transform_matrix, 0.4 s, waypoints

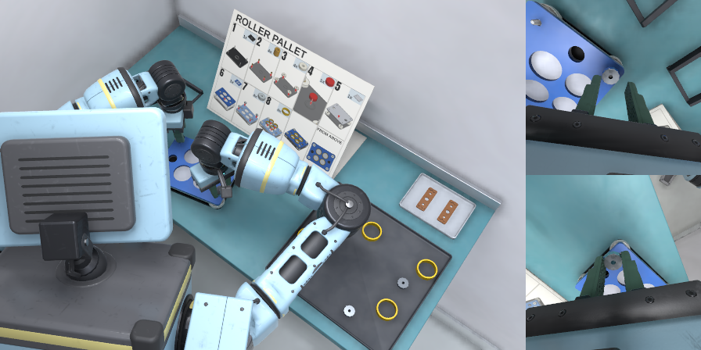R 445 -157 95, 0 0 -100, -65 76 0, 24. L 615 -17 73, 1 0 -100, 99 14 0, 36. Base. Camera -142 -366 1231, 49 9 -87, 14 -99 -2
right matrix: -0.761 -0.649 -0.004 0.445 -0.649 0.761 -0.003 -0.157 0.005 0.000 -1.000 0.095; gripper: 0.024
left matrix: -0.140 0.990 0.005 0.615 0.990 0.140 -0.003 -0.017 -0.004 0.005 -1.000 0.073; gripper: 0.036
base: 0.000 0.000 0.000

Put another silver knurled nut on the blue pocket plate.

right matrix: -0.749 -0.662 0.004 0.451 -0.662 0.749 -0.001 -0.140 -0.003 -0.003 -1.000 0.094; gripper: 0.000
left matrix: -0.140 0.990 0.006 0.614 0.990 0.140 -0.003 -0.017 -0.004 0.005 -1.000 0.073
